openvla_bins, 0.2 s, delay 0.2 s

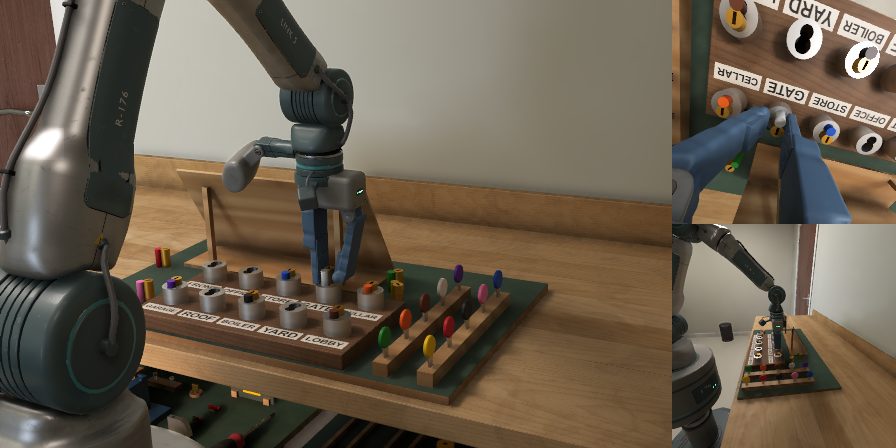R -16 69 1215, 4 95 31, -87 -12 48, 20. Camera 498, -5 -95 -30

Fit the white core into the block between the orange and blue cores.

127 120 126 128 128 128 56
